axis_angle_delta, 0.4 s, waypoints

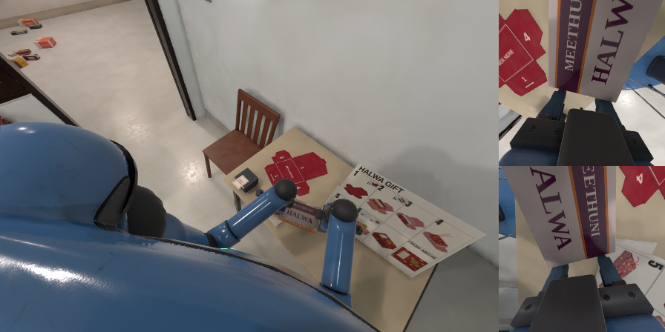R 412 -158 108, 14 0 -99, 99 5 14, 56. L 406 29 108, 14 1 -99, -99 -3 -14, 56. Base. Camera 93 28 866, 50 23 -84, 42 -91 0

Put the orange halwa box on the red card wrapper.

right position: 0.1 0.4 0.1; rotation: 0.58 0.01 -0.82 0.6; gripper: 5.6
left position: 0.0 -0.4 0.1; rotation: -0.94 -0.26 0.21 0.6; gripper: 5.6
base: 1.5 0.8 -0.3
